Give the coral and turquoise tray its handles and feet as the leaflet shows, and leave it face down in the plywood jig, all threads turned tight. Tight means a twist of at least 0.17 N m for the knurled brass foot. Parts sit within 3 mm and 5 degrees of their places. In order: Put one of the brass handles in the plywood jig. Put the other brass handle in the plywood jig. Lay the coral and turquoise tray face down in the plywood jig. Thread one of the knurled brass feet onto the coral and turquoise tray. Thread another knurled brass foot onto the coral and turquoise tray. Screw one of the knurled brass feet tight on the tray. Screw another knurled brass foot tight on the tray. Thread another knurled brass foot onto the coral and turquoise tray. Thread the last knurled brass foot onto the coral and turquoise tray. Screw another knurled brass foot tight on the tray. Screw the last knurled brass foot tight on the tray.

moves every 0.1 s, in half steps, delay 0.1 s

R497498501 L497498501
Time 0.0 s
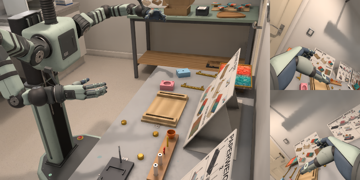C529 R458607460569506573573492432081t513490603i518589604m503590605r489590602e372560460 L521587600488506401401501512080t513510603i518411604m503411605r489410602e444596691

R497494501 L497494501
R497482501e501486498 L497482501e503482499
R497468501e501470498 L497468501e503464499
R497456501e501458498 L497456501e503456499
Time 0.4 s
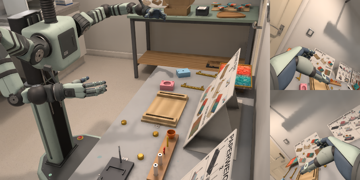C529 R458603460569506573573492432081t513490603i518589604m503590605r489590602e372556460 L522583600488506401401501512080t513510603i518411604m503411605r489410602e444592691

R497446501e500452504 L497446501e503454499
R497448501e500452504 L497448501e503454499
R497456501e502460501 L497456501e503456499
R498460499e503462499 L498460499e503458499
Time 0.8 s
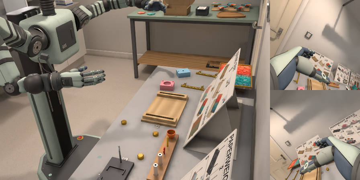C529 R457592460569506573573492432081t513490603i518589604m503590605r489590602e372546461 L521573600488506401401501512080t513510603i518411604m503411605r489410602e444583691

R500462500e501464498 L498460499e503460499
R499460502e501462498 L497462501e500460500
R497458501e501460498 L497460501e500458500
R496464500e501464496 L497464501e500458500
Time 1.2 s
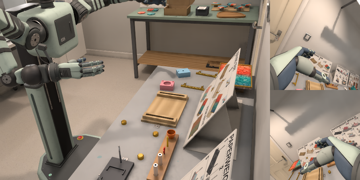C529 R458584460569506573573492432081t513490603i518589604m503590605r489590602e372537461 L522564600488506401401501512080t513510603i518411604m503411605r489410602e444574691

R497478501e503478493 L497476501e500466500
hold
R498498499
hold
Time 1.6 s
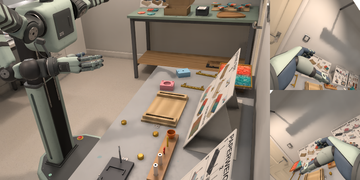C529 R458581460569506573573493432081t513490603i518589604m503590605r489590602e373534460 L522561599488506401401501512080t513510603i518411604m503411605r489410602e444570691

hold
hold
R493510506476490495500t500502501i500498501m500497500r500497500 L500526500516510485500t500498501i500502501m500503500r500503500
R489524511455478489500t500506501i500494501m500494500r500494500 L504554500532520472500t500494501i500506501m500506500r500506500
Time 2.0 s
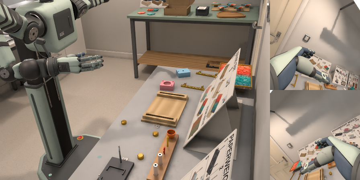C529 R457582461567510574575487435081t513490603i518589604m503589605r489589602e373535460 L522564600485512402401505515080t513510603i518411604m503411605r489410602e445569690

R489530513447474488500t500509501i500491501m500491500r500491500 L510564497538526467500t500491501i500509501m500509500r500509500
R489530513447474488500t500511500i500490500m500489500r500490500e496524488 L508564497538528467500t500489500i500510500m500511500r500510500
R488530515447474488500t500511500i500490500m500489500r500489500e493520491 L505562498536528467500t500489500i500510500m500511500r500511500
R485526516447474488500t500511500i500489500m500489500r500489500 L503558497534530466500t500489500i500511500m500511500r500511500
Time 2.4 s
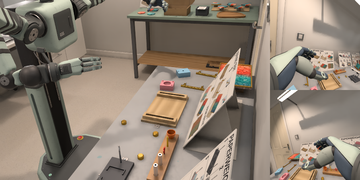C529 R455590463554536576582458462062t513502604i518577605m503577605r490577602e373540457 L524579599474544414410521538062t513498604i518423605m503423605r490422602e451563686

R487526518447474488500t500511500i500489500m500489500r500489500e509502499 L503556497532532465500t500489500i500511500m500511500r500511500
R489528517447474488500t500512500i500489500m500489500r500489500e506498500 L505558498531532464500t500489500i500511500m500511500r500511500
R487528517447476488500t500511500i500489500m500488500r500489500e516492504 L503556497530534466500t500499500i500501500m500502500r500506500
R487528517447476488500t500504500i500498500m500499500r500494500 L502554494530536466500t500491499i500504499m500502499r500506500
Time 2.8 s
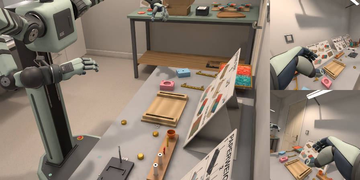C529 R452597467545561566581442498036t513515604i518563605m503564605r490564602e376539457 L525593599470570435430530565039t513487605i518435605m503435605r490435602e459556679

R487530518446474490500t501514497i500492498m500496499r500495500 L504554495527538468500t500501500i500502500m500502500r500501500
R487530518446474490500t500499500i500498500m500498500r500498500e529474515 L503554497525540469500t500497500i500505500m500505500r500504500
R486530520447474488500t500501500i500497500m500496500e520474516 L501552496523540468500t500497500i500504500
R484528520447474488500t500506499i500496500m500497500 L501550496520542469500t500494500m500501500
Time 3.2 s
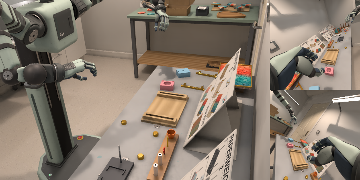C529 R450605470540580545573443537027t513520604i518559605m503560605r490560602e381534461 L526606598473587459460528587033t513484604i518439605m503438605r490439602e467551668

R484528520447474488500t500499500i500500501m500499500 L501550498520544471500t501481496i500510498m500504499
R486532520447474488500t500504500i500497500m500498500 L501552496519546473500t500499500i500501500m500502500
R488532521447474488500t500496501i500502500m500500501 L501550496518546475500t500494499i500504500m500503500
R487532518447476488500t500498501m500500501 L501548496516548474500t499508502i500495501m500500501
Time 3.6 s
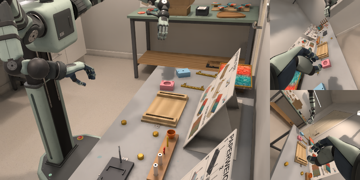C529 R447612473542589518558459570022t513523604i518556605m503558605r490559602e392527468 L527617598482597481498519598021t513476603i518443605m503440605r490440602e475550656

R484532520447476488500m500501500 L499548497516548476500
R484532520445474488500 L499548497515550478500t500506501m500499500
R484532520444474490500 L499546497512550479500
R485532518450476490500 L499542497512548481500
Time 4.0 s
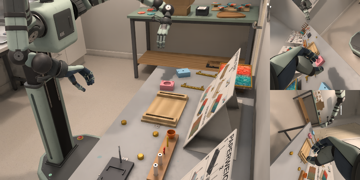C529 R444620476549587489540488591026t513520605i518558605m503559605r490559602e402522477 L528628598495600496537505593028t513481605i518440605m503440605r490440602e480551642

R489520511468484494500 L498526499509530488500
hold
L497498501500500500500
hold
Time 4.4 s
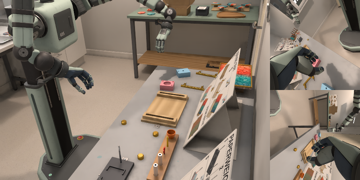C529 R443623477552583481534501594026t513520605i518558605m503559605r490559602e405521479 L529632598500600500549500587029t513482605i518440605m503440605r490440602e482552638

hold
hold
hold
L496498500
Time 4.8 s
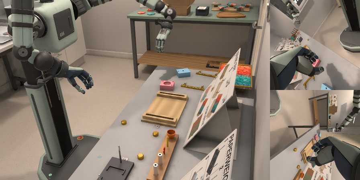C529 R443623477552583481534500594026t513520605i518558605m503559605r490559602e405521479 L529632598500600500549500587029t513482605i518440605m503440605r490440602e482552638

hold
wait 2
L497498501
hold
B502501500
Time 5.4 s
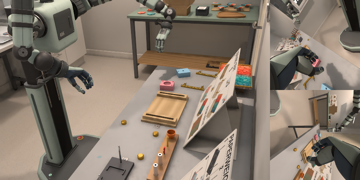C529 R443622477552583481534500594026t513520605i518558605m503559605r490559602e405521479 L528632598500600500549500587029t513482605i518440605m503440605r490440602e482552638

B508502499
B517504498
B525507498
B533510497
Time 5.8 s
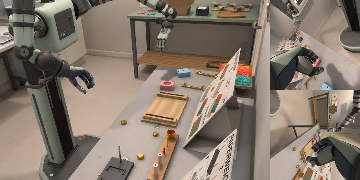C529 R447622477552583481534500594026t513520605i518558605m503559605r490559602e412521478 L533631597500600500549500587029t513482605i518440605m503440605r490440602e489553636

B539511496
B545512495
B548513495
B550514495
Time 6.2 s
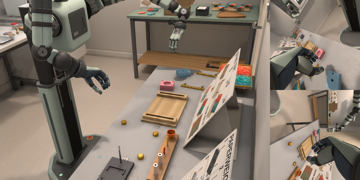C529 R465622474552583480535500594026t513520605i518558605m503559605r490559602e430521477 L552632594500600500550500586029t513482605i518440605m503440605r490440602e509552633

B551514495
B550514495
B548513495
B544512496
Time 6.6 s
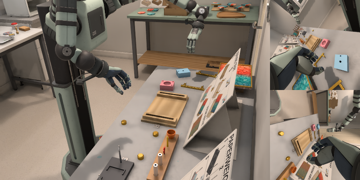C529 R487623471551583479537500593026t513520605i518558605m503559605r490559602e451521474 L576632589500600500552500586029t513482605i518440605m503440605r490440602e533552630

B538510496
B531509497
B524507498
B516504498
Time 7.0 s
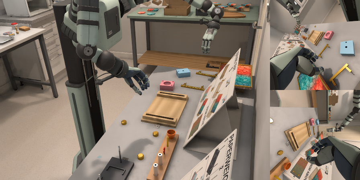C529 R501623469551583479538500593026t513520605i518558605m503559605r490559602e462521472 L591632586499600500553500585029t513482605i518440605m503440605r490440602e545552628

B508502499
hold
hold
hold
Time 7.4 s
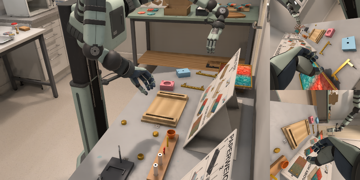C529 R505622468551583479538500593026t513520605i518558605m503559605r490559602e467521472 L595632585500600500553500585029t513482605i518440605m503440605r490440602e550552627

hold
hold
L499542504
L496584509
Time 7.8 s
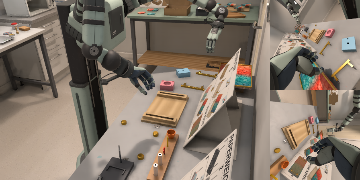C529 R505622468551583479538500593026t513520605i518558605m503559605r490559602e467521472 L595632585500600500553500585029t513482605i518440605m503440605r490440602e550552627

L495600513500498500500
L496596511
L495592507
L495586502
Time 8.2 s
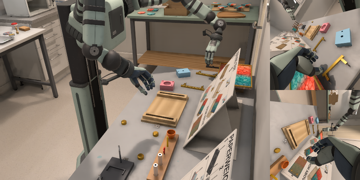C529 R505622468551583479538500593026t513520605i518558605m503559605r490559602e467521472 L595654587499600501552500585029t513482605i518440605m503440605r490440602e553570624

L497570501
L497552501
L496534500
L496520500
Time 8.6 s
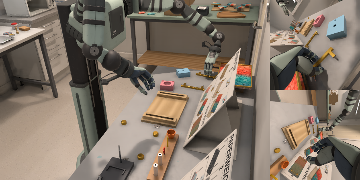C529 R505622468551583479538500593026t513520605i518558605m503559605r490559602e467521472 L595669587499600501552500585029t513482605i518440605m503440605r490440602e553582622

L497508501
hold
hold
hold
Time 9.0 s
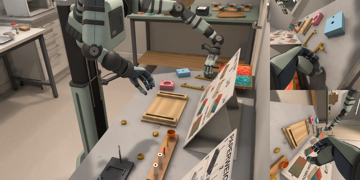C529 R504622468551583479538500593026t513520605i518558605m503559605r490559602e467521472 L595670587500600501552500585029t513481604i518440605m503440605r490440602e553584622

L497478501
L497450501498500499500t499501500
L497422501t499500500
L497406501
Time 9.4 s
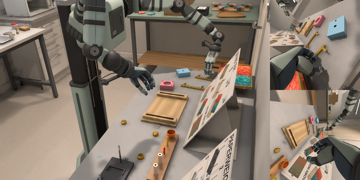C529 R505623468551583479538500593026t513520605i518558605m503559605r490559602e467521472 L595661587500600500552500585029t513482605i518440605m503440605r490440602e553573624

L497400501
L497410501
L497444501
hold
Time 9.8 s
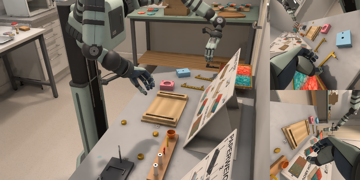C529 R504622468551583479538500593026t513520605i518558605m503559605r490559602e467521472 L595643587500600500552500585029t512482605i518440605m503440605r490440602e552559626

hold
hold
L488524474
L479550447
